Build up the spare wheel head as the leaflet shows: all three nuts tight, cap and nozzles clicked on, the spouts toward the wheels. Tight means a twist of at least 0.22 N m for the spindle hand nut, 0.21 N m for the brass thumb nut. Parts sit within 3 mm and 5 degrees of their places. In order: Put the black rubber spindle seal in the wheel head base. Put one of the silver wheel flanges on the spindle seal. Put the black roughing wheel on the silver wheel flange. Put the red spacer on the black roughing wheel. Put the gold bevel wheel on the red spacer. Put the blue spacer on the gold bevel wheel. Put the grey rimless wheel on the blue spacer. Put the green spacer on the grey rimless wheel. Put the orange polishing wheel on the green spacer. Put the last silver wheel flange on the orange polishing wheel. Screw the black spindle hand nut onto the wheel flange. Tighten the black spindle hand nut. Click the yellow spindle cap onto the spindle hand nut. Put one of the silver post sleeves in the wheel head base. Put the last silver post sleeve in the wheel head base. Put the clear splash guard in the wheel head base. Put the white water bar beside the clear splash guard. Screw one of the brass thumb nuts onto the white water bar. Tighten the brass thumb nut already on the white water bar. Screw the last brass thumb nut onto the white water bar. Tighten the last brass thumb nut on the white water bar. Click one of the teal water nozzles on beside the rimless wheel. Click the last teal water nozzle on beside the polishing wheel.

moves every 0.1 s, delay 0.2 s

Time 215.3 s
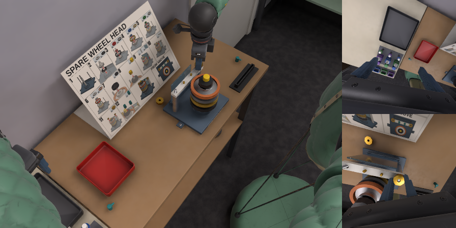C558 R519726446501600500528500596027e591633543 L415682313500600500547500588110e506592230

R501499500500555500500
R501499500500554500500e497509498
R501499500500554500500
R501499500500547500500e496504498
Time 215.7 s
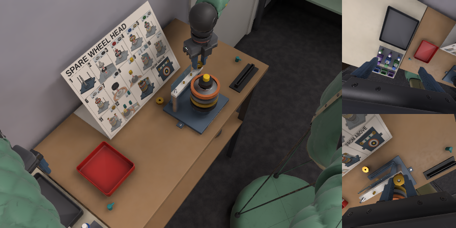C558 R519726446500600499589500545027e592635544 L414682313500600500547500588110e505591230

R501499500500532500500
R501499500500518500515
R501499500500508500500
hold
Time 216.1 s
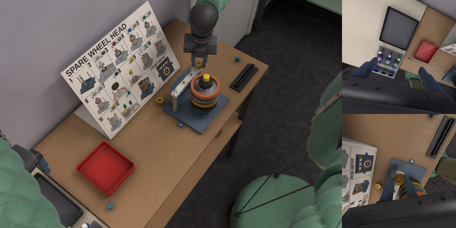C558 R519726446500600499599500487027e592636544 L414681313500600500547500588110e506591230

hold
R502498501500489500500
R502498501500468500500
R502498501500453500500e494498496
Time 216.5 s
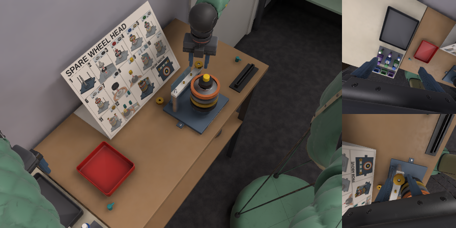C558 R519726446500600499599500485042e592637544 L414682313500600500547500588110e505592230

R502499500500447500500
R501499500500447500500e494496497
R501498500500447500500
R502498500500447500500e495495498
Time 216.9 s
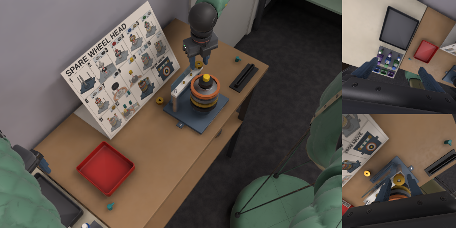C558 R519726446501600499586500552042e592635543 L414682313500600500547500588110e506592230

R502499501500445500500
R501498501500446501500
R502499500500446500500e495497498
R502499500500447500500
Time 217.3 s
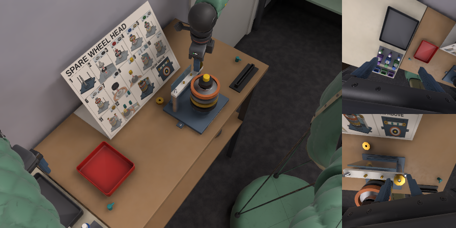C558 R519726446501600500521500598042e591633543 L414682313500600500547500588110e505592230

R501499500500446500500e494497496
R502499500500448500500
R501498500499447500500e497497499
R501498501499447500500
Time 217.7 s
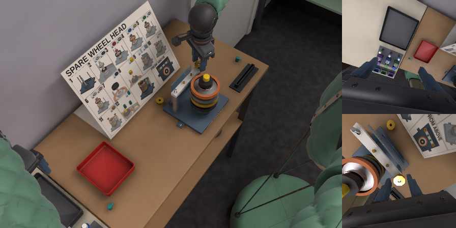C558 R519726446501600501444500583042e590631542 L414682313500600500547500588110e506592230

R501499501500446500500
R502500500500446500500e494498496
R501498500500446500500
R501498500500445500500e495497497
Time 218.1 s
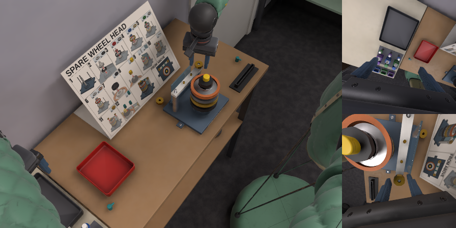C558 R519726446500600501402500518042e590630542 L415682313500600500547500588110e505592230

R501498501500447500500
R502499501500447500500e496498498
R502499501499447500500
R501498500499447500500e497498499
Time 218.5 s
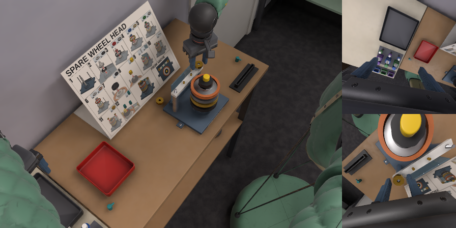C558 R519726446500600501420501440042e590627541 L414682313500600500547500588110e506592230

R501499500500447500500
R501499500500446501500e495498497
R502500500500447500500
R502499500500447500500
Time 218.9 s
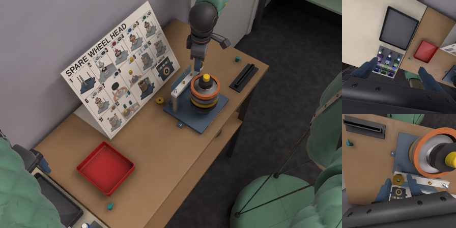C558 R519725446500600500488500401042e590626541 L414681313500600500547500588110e506592230

R502499500500451500500e495499497
R502499501500471500500
R501498501500491500500
hold
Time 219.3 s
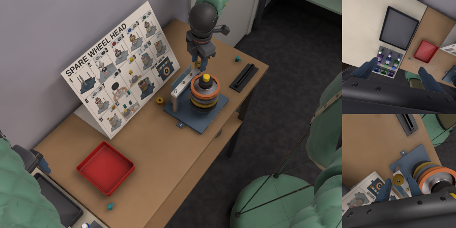C558 R519726446500600500557500418042e589624541 L414682313500600500547500588110e506592230

hold
R502499500500500501460
R502499500500500501460
R502499500500500500462
